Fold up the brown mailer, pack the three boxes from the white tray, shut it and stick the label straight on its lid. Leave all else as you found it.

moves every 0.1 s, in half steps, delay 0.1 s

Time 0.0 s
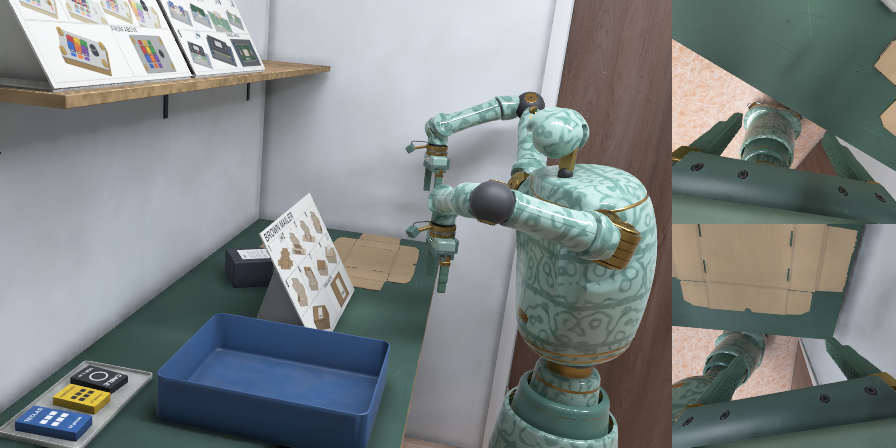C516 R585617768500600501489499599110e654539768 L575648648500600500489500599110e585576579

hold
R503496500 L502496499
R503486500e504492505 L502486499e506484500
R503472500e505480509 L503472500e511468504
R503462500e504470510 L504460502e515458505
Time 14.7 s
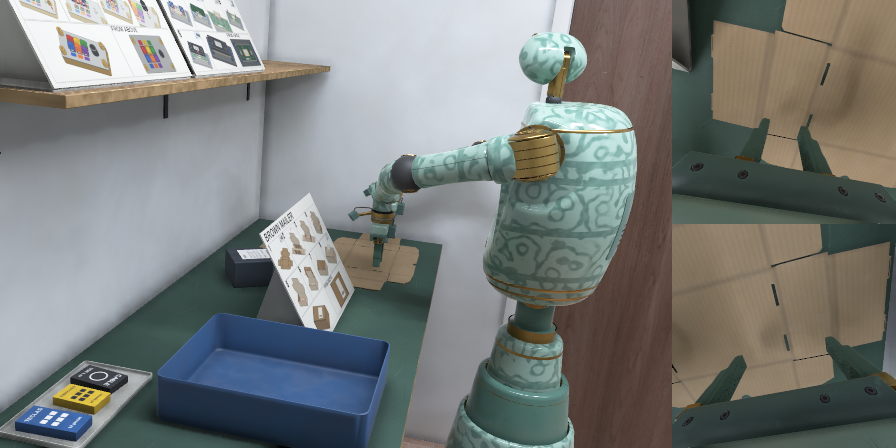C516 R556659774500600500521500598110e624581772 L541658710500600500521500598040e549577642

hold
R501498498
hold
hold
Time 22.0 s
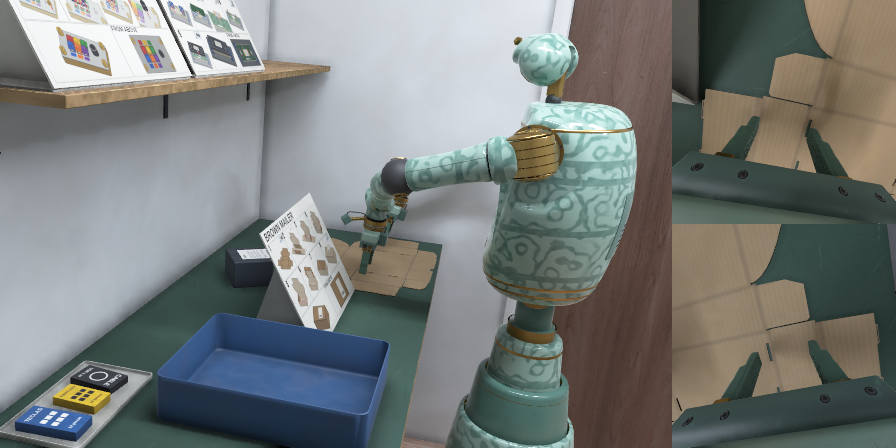C516 R550663779475597496524510597066e633585774 L529661705490599512524491597066e542577633

R446522536504502513500 L438524494
R481524512 L480526496501500504500
R504518502 L504518499
R511510498 L513512499
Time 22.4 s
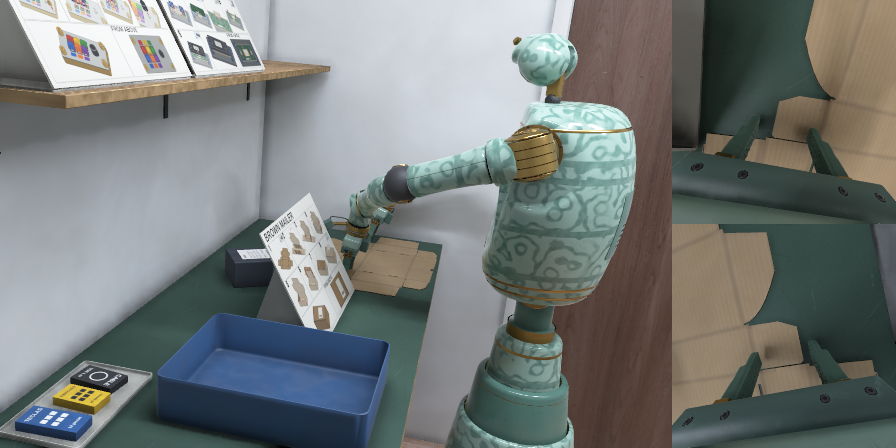C516 R541668786468595497523511597066e622589767 L518666704486598513524491597066e545581634

R520504495 L524506494
R532502490e536494521 L537502488500498500500e487490485
R543502488501498501500e546490526 L553502484501496499500e484488482
R546500482500496500500e548494523 L559502482
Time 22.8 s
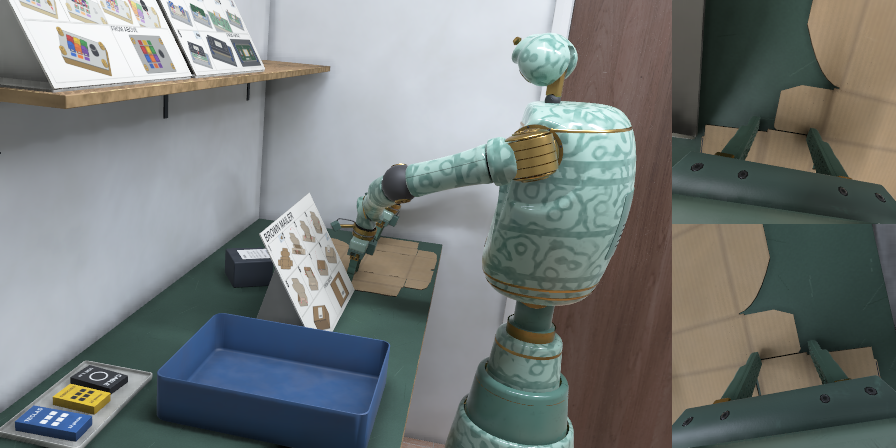C516 R545669784467595498523510597066e627589770 L524667703484598513524491597066e544581633

R536500478 L546502480500496497500
R518500473 L526502479
R503500465 L510502469
R495500464497498497500 L497500464
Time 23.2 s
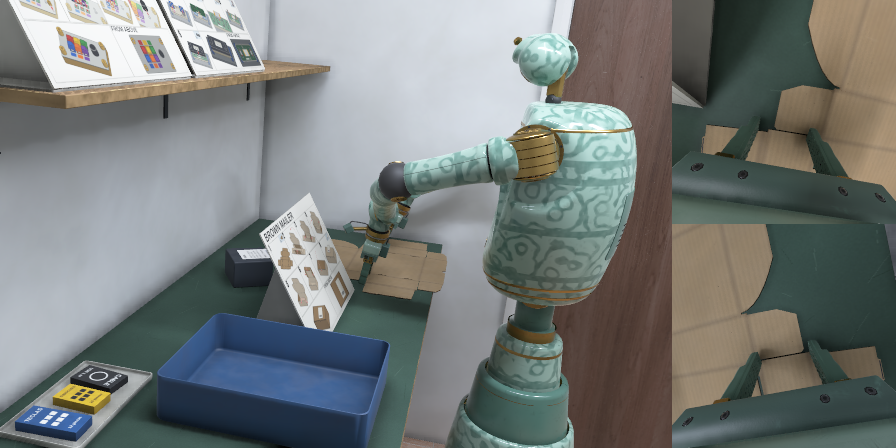C516 R552669779467595498522509597066e636588774 L532667699485598513522491597065e541579629

R488494487496498487500 L485496478499500493500
R481490512494498476500 L476490497496500487500
R479494516496496471500 L471494513491500481500
R483502505500496473500 L474504516485502478500
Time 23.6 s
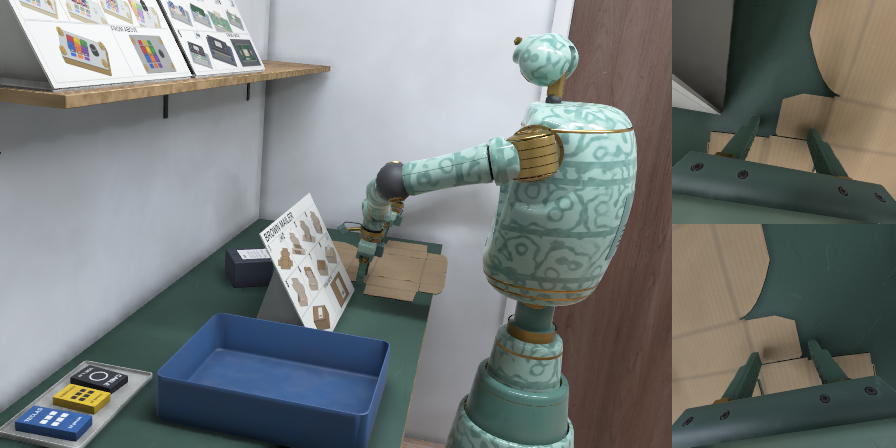C516 R549668778480598495521510597066e629588771 L528666695491599511521491597066e539578625

R484504501501498475500 L488512508491502484500
R485504498501498477500 L499514501
R490506495501500486500 L501510499500500500500
R496510498
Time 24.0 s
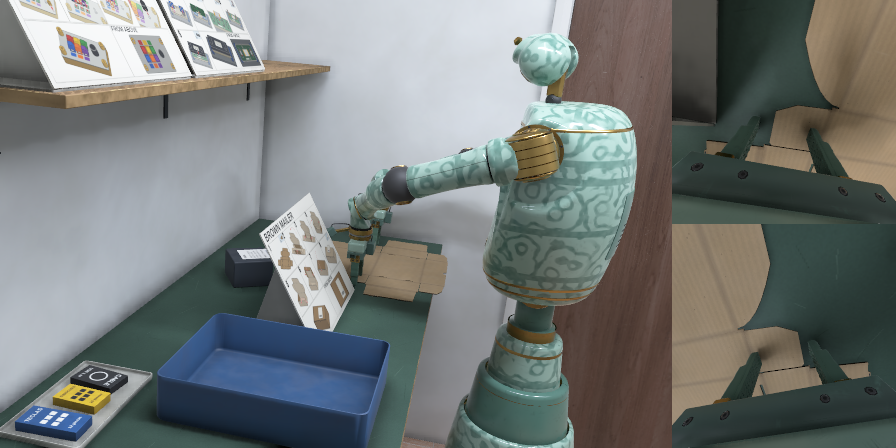C516 R546669778497600494521506598066e612587761 L526667697501600505522495598066e544582632

R500510503501500499500
R501508501
hold
hold
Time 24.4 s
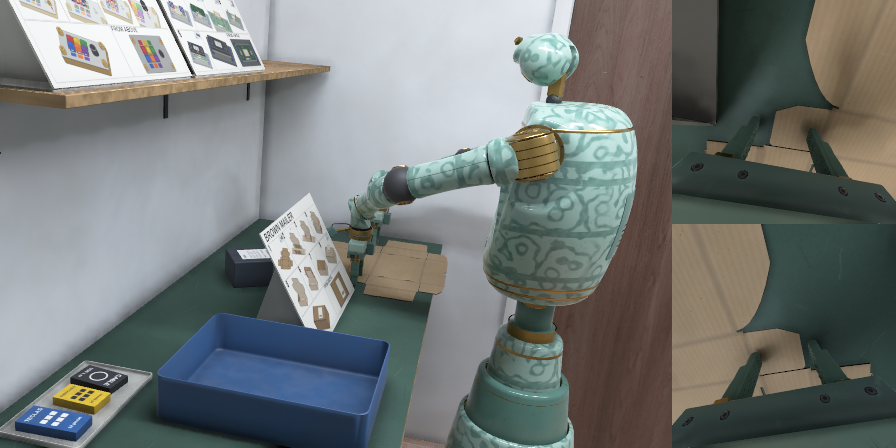C516 R545670778499600495521505598065e608587758 L526667697501600505522495598066e544582632

R498504489 L505504520
R495502477499498501500 L507500537501498499500
R497500479 L504500531
R498498486 L502496514501498501500
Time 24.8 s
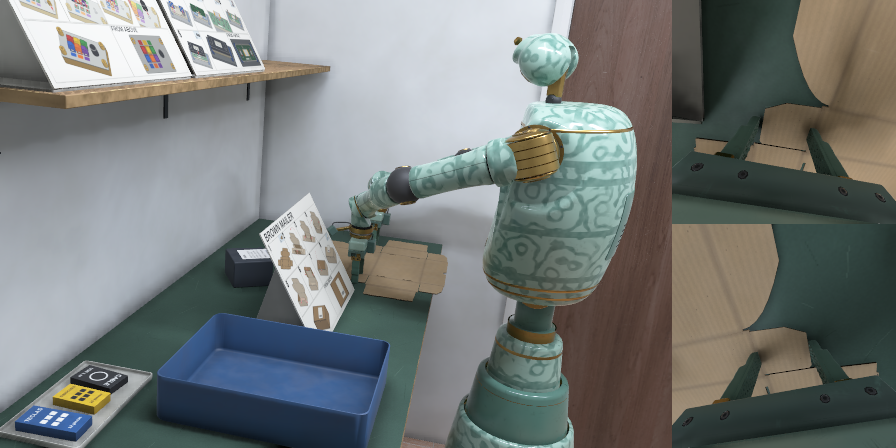C516 R545670776499600496521505598067e609587759 L527667702501600504521495598067e547583636

R498490489 L503488506
R498478489 L503478506
R498466486 L504466513
R497462481 L506458519
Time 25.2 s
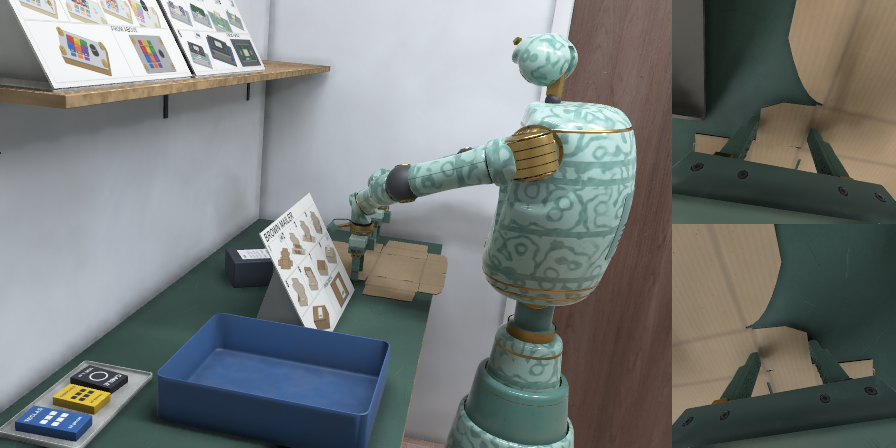C516 R545667775499600496521504598068e611586761 L526665702501600504520496598068e547581637

R494460473 L507458526
R492460464496498501495 L508460533504500499494e501474516
R492464459489498502500 L509462540511500498500
R491470454479498503491 L511466544519500497489
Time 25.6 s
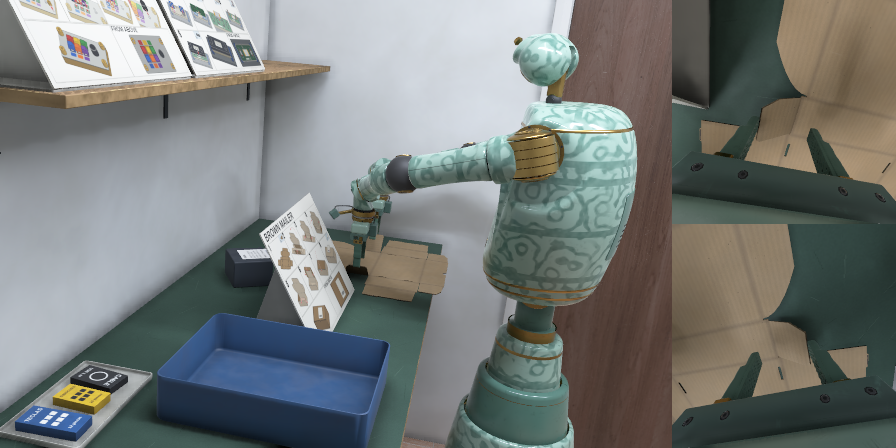C516 R544657771499600496521504598065e613583765 L527655706501600504520496598065e546576639

R490478450470498506500e504496504 L513478550529500493500
R490490447463498507493e506502500 L513490553536500492492
R490500447460500509500 L513502553540500491500
R491512451461500508494 L512514549539500492494
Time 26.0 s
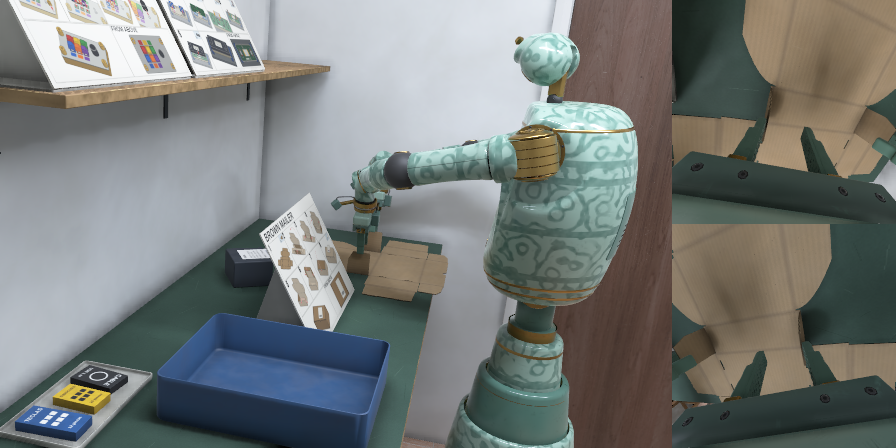C516 R542651761495597475519526595050e614581766 L530648717505597525520475595049e544574637

R493526460467500506500 L509530540533500494500
R492530464473500506496 L505534536527498494496
R494536470 L506536527
R498544480499500501500 L506542519503500500500
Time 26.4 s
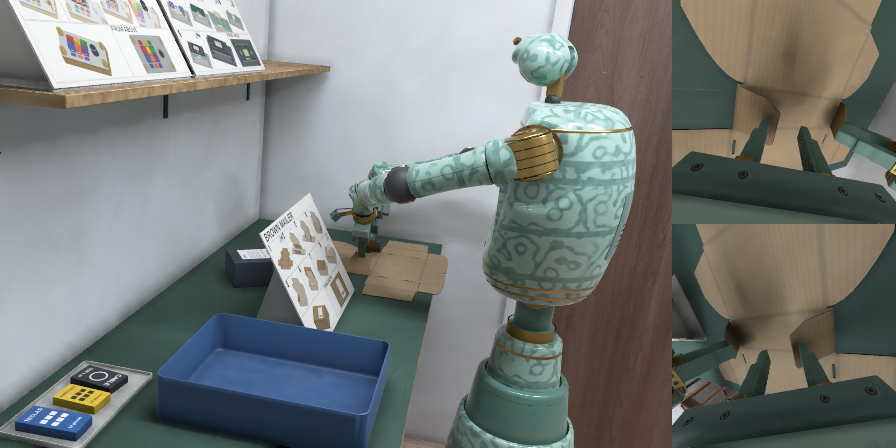C516 R540657752491589455518546587040e613586763 L531655725510589544518455587040e545582635

R499542490507500499500 L505540512497500503500
R499532496509502498500 L503530506494500503500
R500518497 L501518499494500503500
R501500501503500500500 L500500497
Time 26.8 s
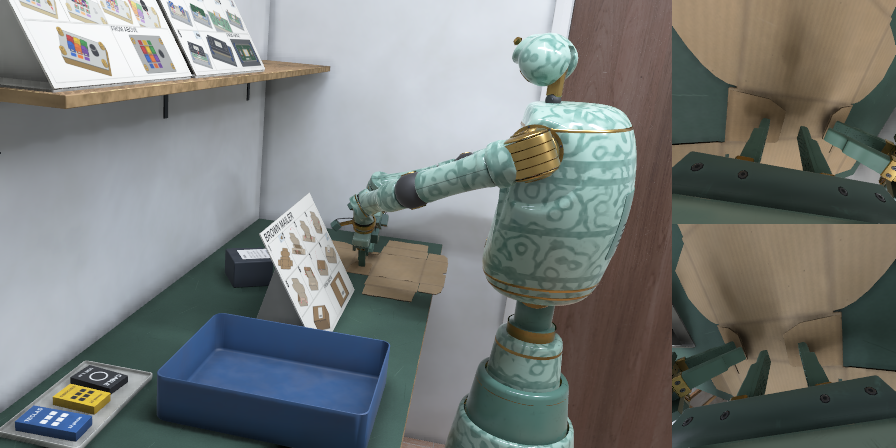C516 R539665750491590458519543588040e611590758 L532662728509590542518457589040e553586642

R506472516511500498500 L496472484489500502500
R510446532523500495505 L490446468478500506505
R511442544530500494500 L488442454471500507500
R516450550530500494511 L493450444470500506515e468446489
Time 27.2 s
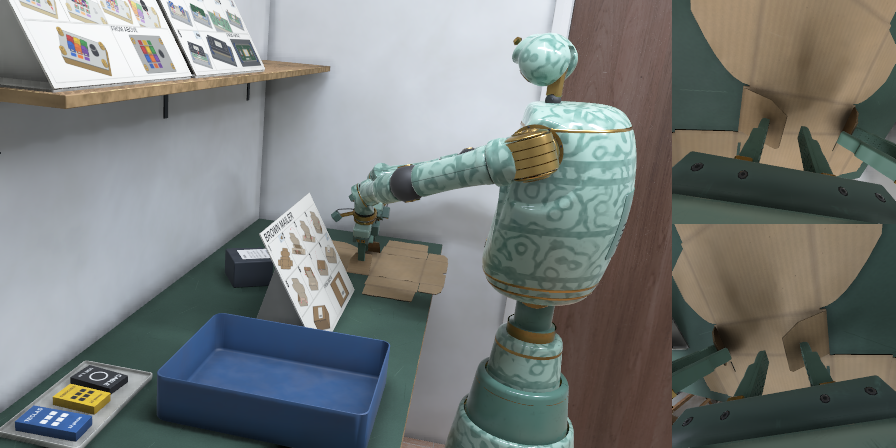C516 R541657755493595469520532593045e613587762 L531655723506595531520468593045e549582641

R534456550527500494500 L511454438471500504500
R557462545524500494504 L533460435474500504504
R576490533517500495500 L557486438481500503500
R587514527509500498505 L569512440489500502505
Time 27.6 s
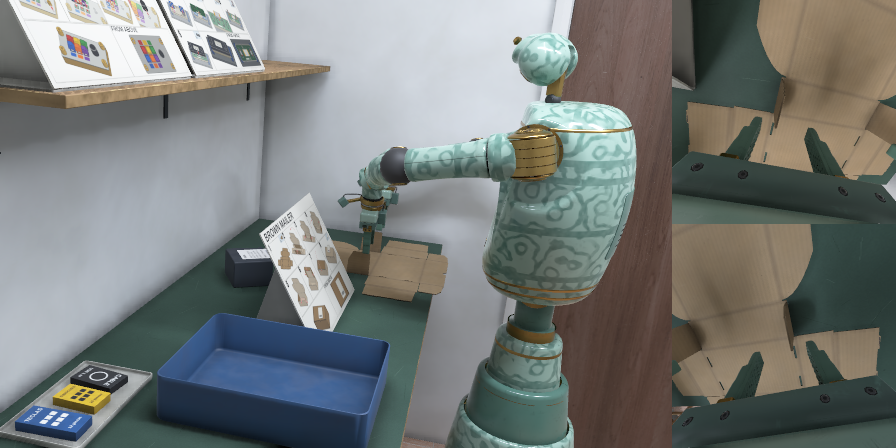C516 R550649765497599489521511597060e620579771 L535647710502599513520487597060e542571635

R590526521506500497500 L574524441490500501500
R591528520506500497500 L575526443492500500500
R589532511 L577530451494500500500
R586536503501500499500 L581534461
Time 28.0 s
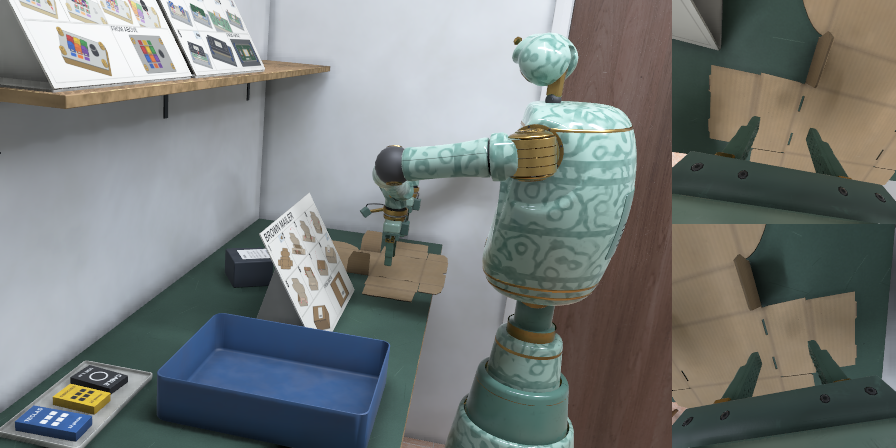C516 R570655770498600494521506598065e638579779 L551652697500600507520494598065e538570629

R585540495 L585538469
R585540490e560492510 L585538471
R585540490 L583540473
R580538492 L578538475
